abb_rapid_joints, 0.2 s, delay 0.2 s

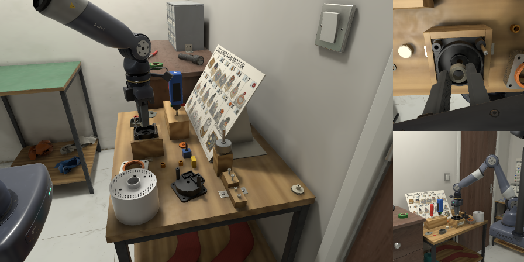R joints -34 35 89 0 56 20, 433 250 109, 0 0 -100, 24 -97 0, 23. Torso joints 476. Base. Camera 435 -463 468, 20 85 -50, 97 -23 -1
MoveAbsJ [-33.7,35.3,88.7,0.3,55.9,19.9], vmax, fine, tool0;
g_MoveTo 22.6;
Set_torso [476.2];
Set_base [0.0,0.0,0.0];

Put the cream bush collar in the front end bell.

MoveAbsJ [-33.5,37.3,89.3,0.4,53.4,18.8], vmax, fine, tool0;
g_MoveTo 12.3;
Set_base [0.0,0.2,0.0];
